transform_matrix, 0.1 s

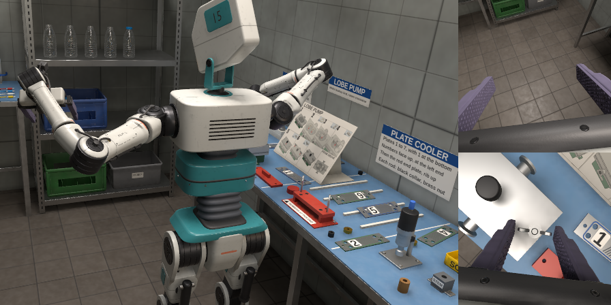R 422 -389 122, 20 -28 -94, -81 -59 0, 60. L 250 523 334, 70 -27 -66, -27 -96 10, 128. Base. Camera -1344 646 833, 83 -42 -36, -42 -90 9
right matrix: 0.551 -0.811 0.198 0.422 -0.761 -0.585 -0.280 -0.389 0.343 0.003 -0.939 0.122; gripper: 0.060
left matrix: 0.663 -0.270 0.698 0.250 -0.107 -0.957 -0.269 0.523 0.741 0.104 -0.663 0.334; gripper: 0.128
base: 0.000 0.000 0.000

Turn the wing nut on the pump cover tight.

right matrix: 0.566 -0.811 0.147 0.422 -0.785 -0.585 -0.202 -0.390 0.250 -0.001 -0.968 0.128
